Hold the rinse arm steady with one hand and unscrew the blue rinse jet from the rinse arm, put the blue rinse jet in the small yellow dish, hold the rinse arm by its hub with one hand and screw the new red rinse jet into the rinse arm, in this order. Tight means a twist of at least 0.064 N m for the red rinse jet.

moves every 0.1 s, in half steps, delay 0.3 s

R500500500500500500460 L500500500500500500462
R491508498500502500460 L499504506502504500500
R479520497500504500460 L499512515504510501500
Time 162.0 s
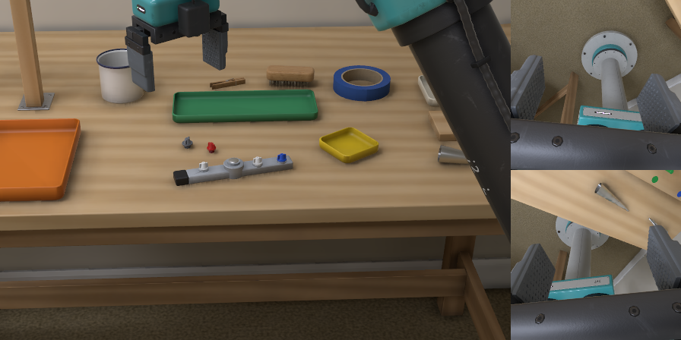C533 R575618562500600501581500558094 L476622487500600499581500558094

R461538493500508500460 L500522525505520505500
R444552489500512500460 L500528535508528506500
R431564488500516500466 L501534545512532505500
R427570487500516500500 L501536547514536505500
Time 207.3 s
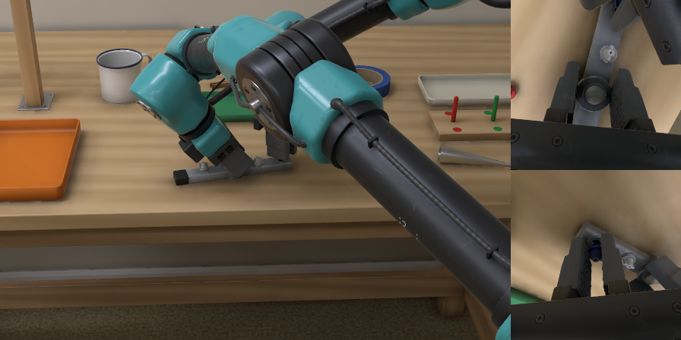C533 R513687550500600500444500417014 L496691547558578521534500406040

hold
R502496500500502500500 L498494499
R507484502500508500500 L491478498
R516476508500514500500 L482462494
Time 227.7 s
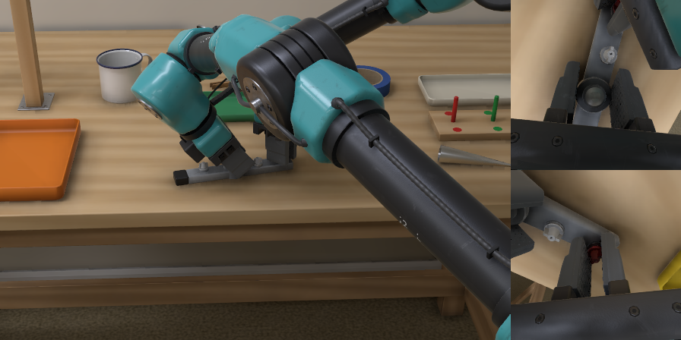C533 R513689550500600500572500569014 L496691547558579520533500406033

R500502498501604498500
R500500498500606498500
R500500500500596500500
R500500500500558500500
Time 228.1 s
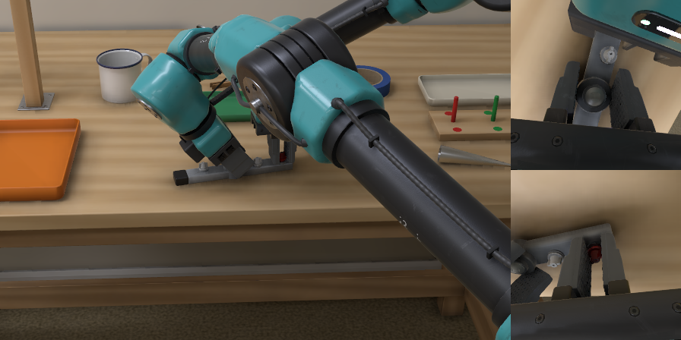C533 R513689550500600500599500488014 L496691547558579520533500406033

R500500500500520500510
R500500498500502500508
hold
R500500500
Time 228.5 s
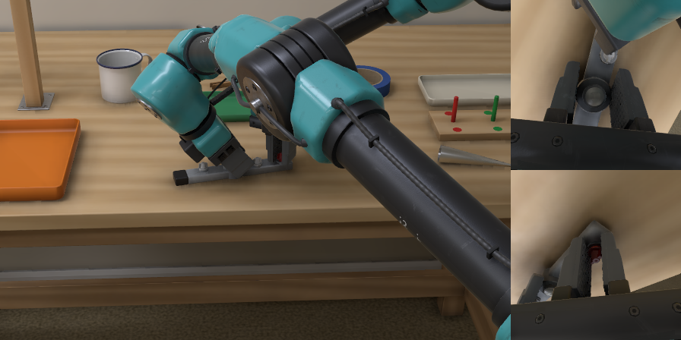C533 R513689550500600500588500453019 L496691547558579520533500406033

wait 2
R500500500500456500500
R500500500500412500500
R500500500500396500500
R500500500500394500500
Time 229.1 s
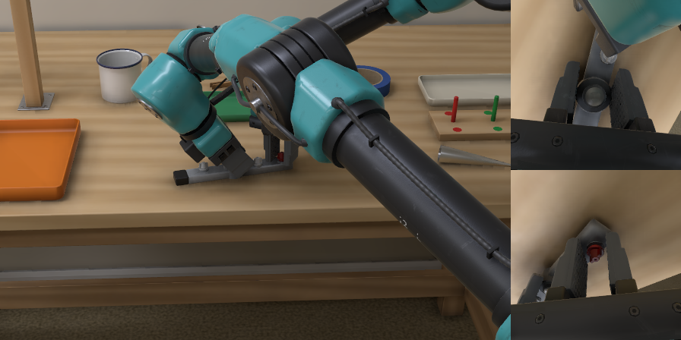C533 R513689550500600500594500465022 L496691547558579521534500406033

R500500500498394500500
R500500500498392500500
R500500500500394502500
R500500500500394502500
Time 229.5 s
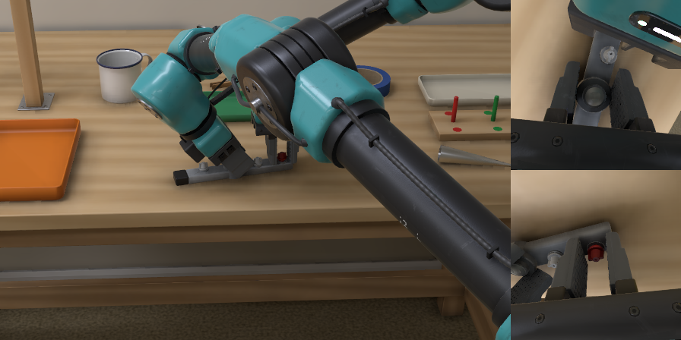C533 R513689549500600500591500542022 L496691547558579521534500406033

R500500500500394500500
R500500500500396500500
R500500500500396500500
R500500500498394500500
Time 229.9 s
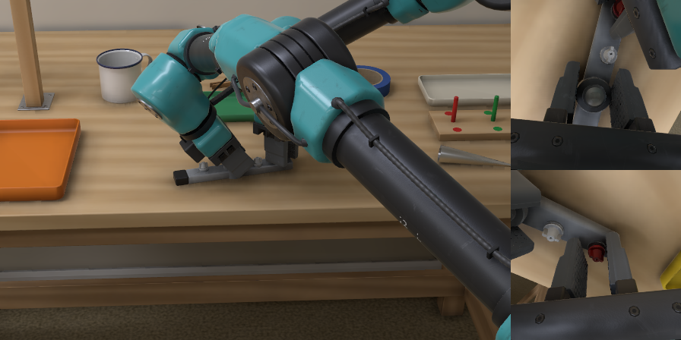C533 R513689550500600500533500594022 L496691547558579521534500406033

R500500500498394500500
R500500500500394500500
R500500500500392502500
R500500500500394502500
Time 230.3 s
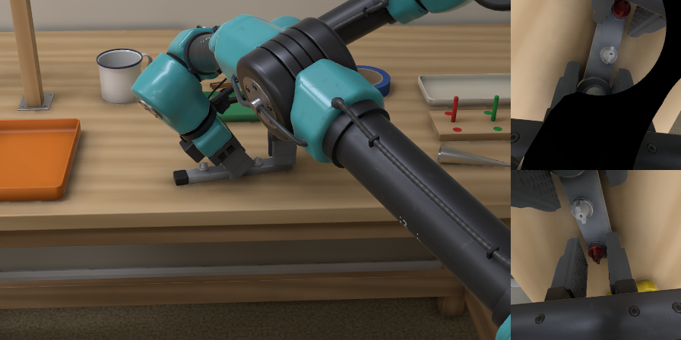C533 R513689550500600500457500590022 L496691547558579521534500406033

R500500502500396500500
R500500500500394500500
R500500500498394500500
R500500500498394500500
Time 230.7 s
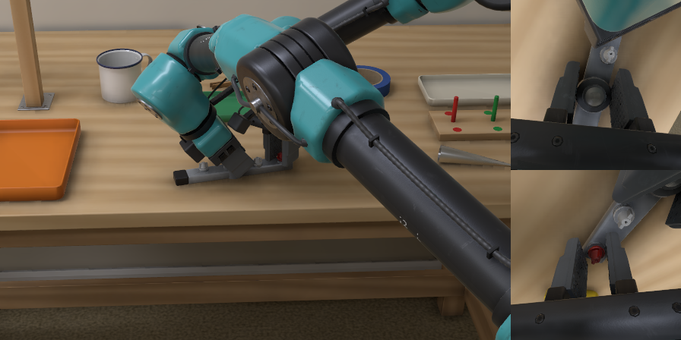C533 R513689550500600500409500541022 L496691547558579521534500406033

R500500500500402500478
R500500500500440502500
R500500500500488500500
R500500500500544500500
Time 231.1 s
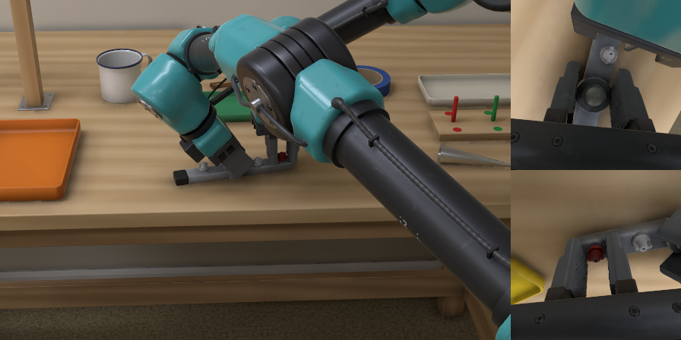C533 R513689550500600500406500465022 L496691547558579521534500406033

R500500500500586500500
R500500500500604500500
R500500500500606500500
R500500500501604498500
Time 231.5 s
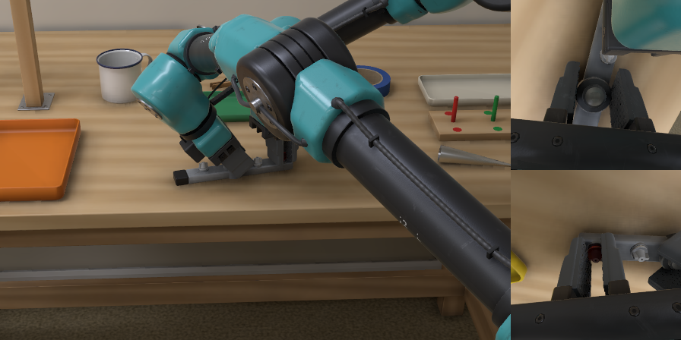C533 R513689550500600500405500469014 L496691547558579521534500406033

R500500500501606498500
R500500500500608498500
R500500500500606500500
R500500500500604498500
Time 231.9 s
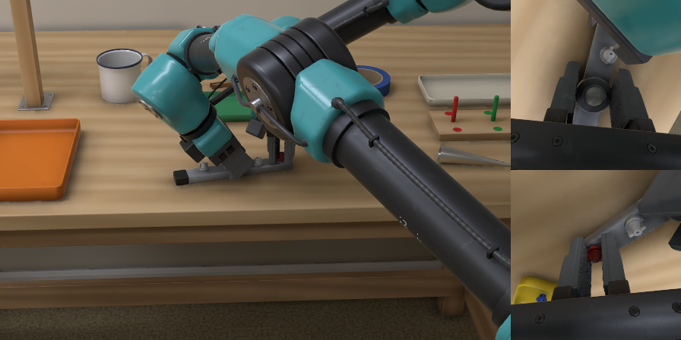C533 R513689550500600500411500546014 L496691547558579521534500406033

R500500500500606498500
R500500500500606498500
R500500500500606500500
R500500500500604500500
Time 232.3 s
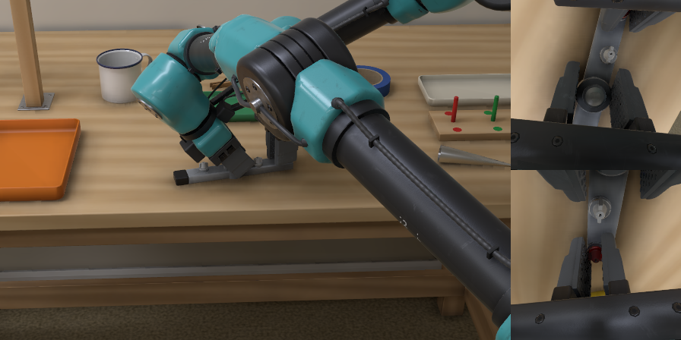C533 R513689550500600500471500596014 L496691547558579520534500406033

R502500500500604498500
R500500500500606498500
R500500500500606498500
R500500500501606498500
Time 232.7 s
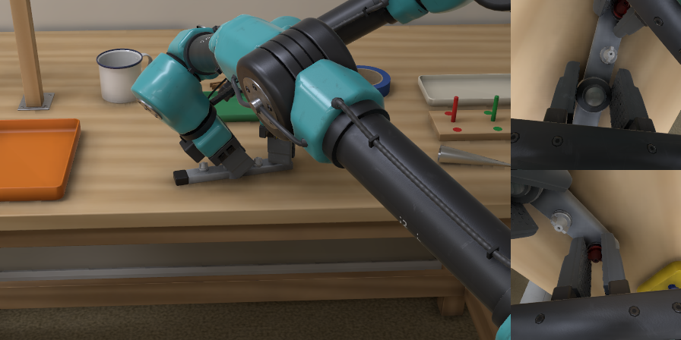C533 R513689550500600500557500582014 L496691547558579520533500406033

R500500500502606500500
R500500498502606500500
R500500500500606498500
R500500500500596498500
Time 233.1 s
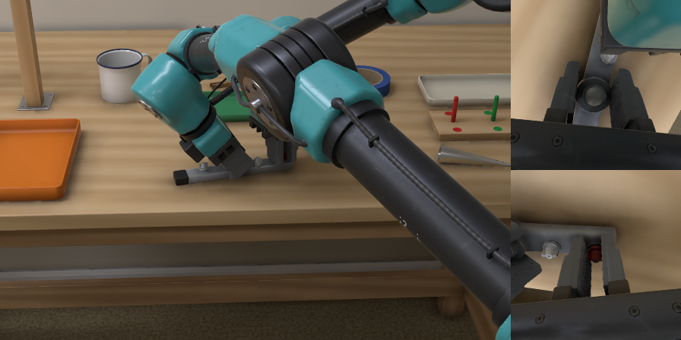C533 R513689550500600500596500527014 L496691547558579521533500406033

R500500500500558500500
R500500498500520500510
R500500500500504500508
hold
